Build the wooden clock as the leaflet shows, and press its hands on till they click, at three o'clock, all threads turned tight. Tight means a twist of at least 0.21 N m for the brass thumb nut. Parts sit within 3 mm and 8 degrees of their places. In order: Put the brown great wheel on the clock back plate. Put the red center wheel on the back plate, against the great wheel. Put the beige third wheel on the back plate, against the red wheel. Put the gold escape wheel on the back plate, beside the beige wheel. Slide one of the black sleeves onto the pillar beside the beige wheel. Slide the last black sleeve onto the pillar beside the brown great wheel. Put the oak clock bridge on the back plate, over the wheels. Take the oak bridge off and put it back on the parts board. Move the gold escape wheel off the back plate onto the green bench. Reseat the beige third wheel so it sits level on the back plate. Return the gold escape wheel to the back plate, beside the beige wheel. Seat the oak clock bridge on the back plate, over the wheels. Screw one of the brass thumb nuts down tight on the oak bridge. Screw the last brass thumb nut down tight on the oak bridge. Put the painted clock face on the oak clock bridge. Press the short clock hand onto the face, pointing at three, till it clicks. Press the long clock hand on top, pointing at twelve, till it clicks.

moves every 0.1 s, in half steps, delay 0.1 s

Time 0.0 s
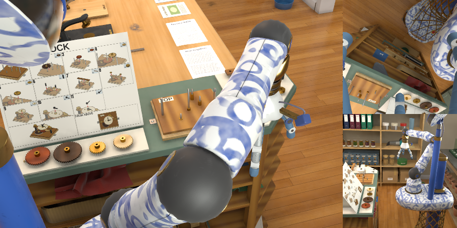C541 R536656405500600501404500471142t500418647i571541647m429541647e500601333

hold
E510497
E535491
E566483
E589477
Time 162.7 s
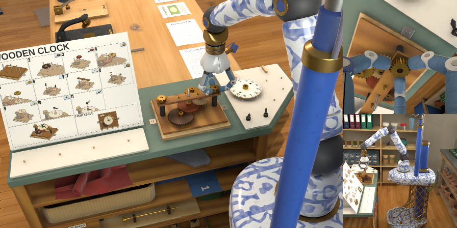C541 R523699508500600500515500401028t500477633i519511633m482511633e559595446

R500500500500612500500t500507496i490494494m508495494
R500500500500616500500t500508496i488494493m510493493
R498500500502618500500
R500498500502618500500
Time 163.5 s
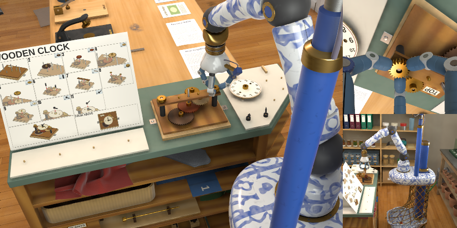C541 R523699508500600500400500502024t500479632i517509632m483510632e551596443

R500498498502618500500
R500500498500618500500
R500500498500618500500
R500500498502618500500e477504487
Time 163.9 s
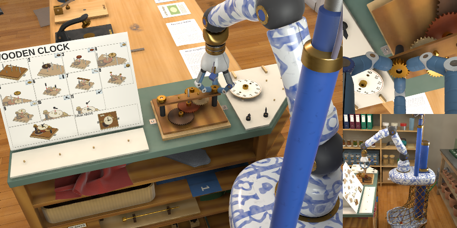C541 R523699508500600500439500580024t500479632i516510632m483510632e548596441

R500500498502618500500
R500500498500618500500
R500500498500616500500
R498500496502618498500
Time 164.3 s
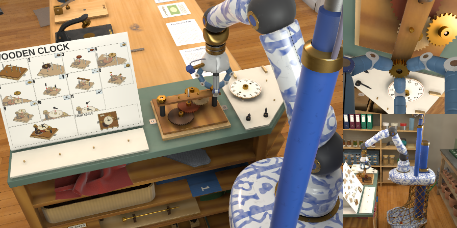C541 R523699508500600500524500597024t500480632i516510632m483510632e543597439

R498500496502618498500
R498500496500618500500e469510487
R498500498500618500500
R498500498502618500500
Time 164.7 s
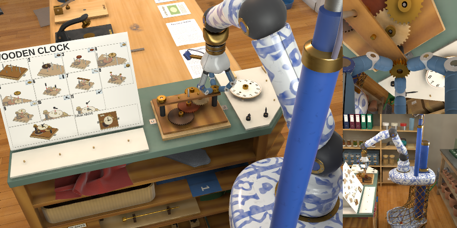C541 R523699508500600500591500542024t500480631i517510632m483511632e537600437

R498500496502618500500
R498500496500618498500
R498500498500618498500e457522485
R498500498500610500500
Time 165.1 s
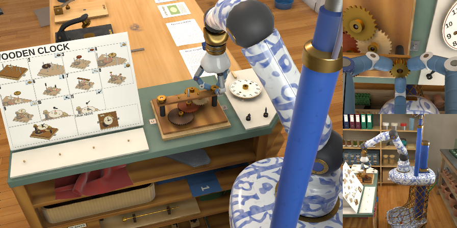C541 R524699508500600500594500465024t500480631i517510632m484510632e532602435

R498500498500568500500
Rm510495493
hold
R498500498500500500500
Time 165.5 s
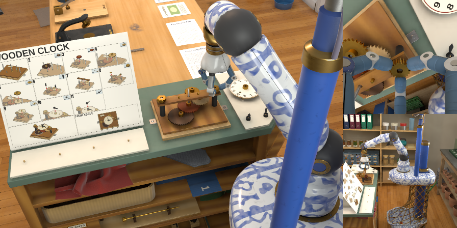C541 R523699508500600500563500423024t500480632i517510632m484511632e527605433

hold
Rt500505498i492496495m507496496
R498498498t500502499i497498498m502498498
R498498498500496498500t500499500i500501500m499500500
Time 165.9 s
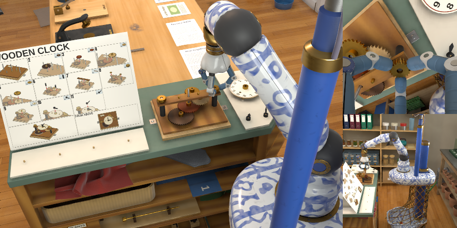C541 R523699508500600500563500422024t500480632i518510633m484511632e527604433

R498498498500486500500t500499500i501501500m499501500
R498498498498470500500t500498500i501501500m498501500
R500500500498436500500t500497500i501500500m498501500
R500500500500402500500t500495500i504502499m495502500
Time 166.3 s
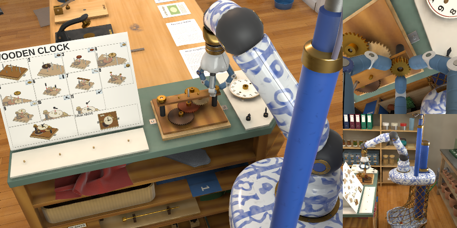C541 R523699508500600500581500441029t500477632i520512633m482512632e529603434

R500500500500386500500i504502499m495502500
R500500500500386500500
R500500500498384500500i501501500
R502498500498384500500
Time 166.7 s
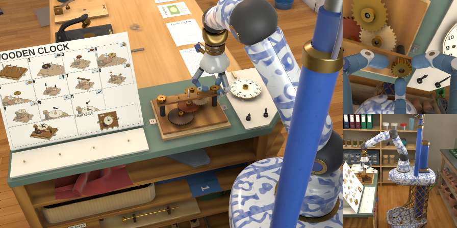C541 R523699508501600500597499524038t500473632i524514632m477514632e537599436

R502498500498384502500e525490511
R500500500498384502500
R500500500500386500500
R500498500500386500500
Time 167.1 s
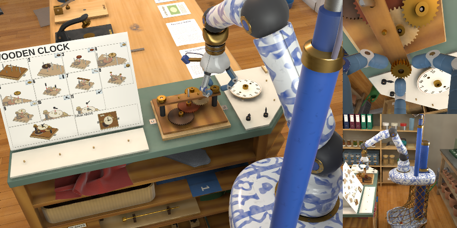C541 R523699508500600500553500585038t500473632i524514633m477514632e541598438

R500498500498384500500
R500500502498384500500
R502500500498384500500
R502500500498386500500
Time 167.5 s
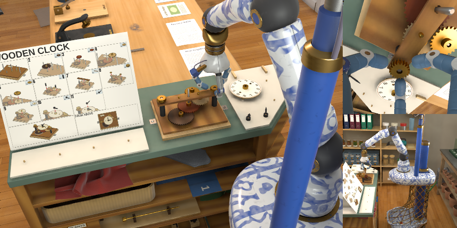C541 R523699508500600500468500595038t500473632i524514633m477514632e546596440

R500500500498386500500
R500500500498384500500
R500498500498384500500e511498505
R500498500498384500500
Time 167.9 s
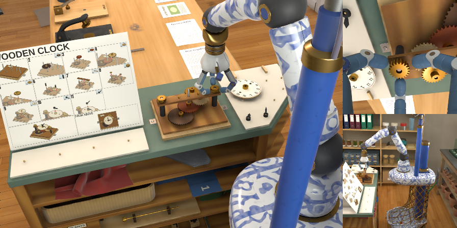C541 R523699508501600500403501525038t500473632i524514633m477514632e551596442

R498500500498384500500
R502500502500384500500
R500500500500384502500
R500500500498386500500
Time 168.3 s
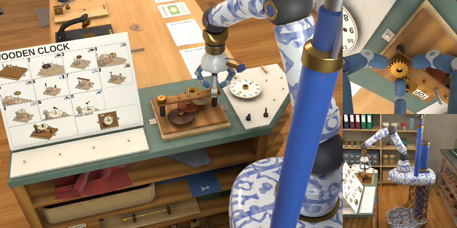C541 R523699508500600500419500441038t500473632i524514633m477514632e555595444

R500500500498384500500
R500500500498384500500
R502498500500386500500
R500498500500394500500
